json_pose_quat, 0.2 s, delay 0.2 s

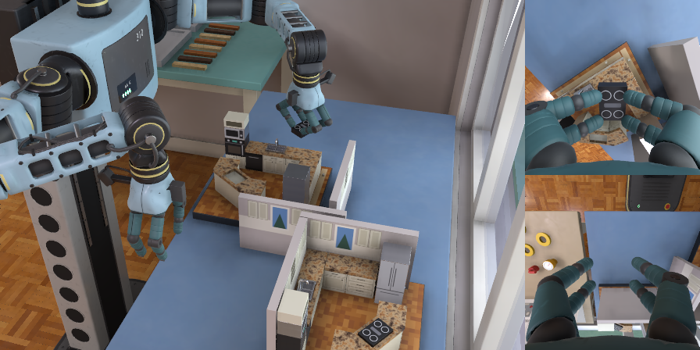R 327 -347 227, 0 0 -100, -2 100 0, 50, tips 19 -33 131, 19 33 131, -19 33 131, -19 -33 131. L 455 163 158, -3 8 -100, 85 -52 -6, 22, tips 19 19 108, 19 -19 108, -19 -19 108, -19 19 108. Base. Camera 708 -1006 894, -23 77 -59, 96 29 0
{"right": {"position": [0.327, -0.347, 0.227], "rotation": [0.001, 0.012, -1.000, -0.001], "gripper": 0.050, "thumb": [0.019, -0.033, 0.131], "index": [0.019, 0.033, 0.131], "middle": [-0.019, 0.033, 0.131], "ring": [-0.019, -0.033, 0.131]}, "left": {"position": [0.455, 0.163, 0.158], "rotation": [0.040, -0.873, -0.486, -0.006], "gripper": 0.022, "thumb": [0.019, 0.019, 0.108], "index": [0.019, -0.019, 0.108], "middle": [-0.019, -0.019, 0.108], "ring": [-0.019, 0.019, 0.108]}, "base": [0.000, 0.000, 0.000]}

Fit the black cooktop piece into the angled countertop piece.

{"right": {"gripper": 0.051}, "left": {"position": [0.401, 0.112, 0.156], "rotation": [0.052, -0.994, -0.090, -0.028], "gripper": 0.007, "thumb": [0.019, 0.016, 0.106], "index": [0.019, -0.013, 0.104], "middle": [-0.019, -0.013, 0.105], "ring": [-0.019, 0.013, 0.105]}}
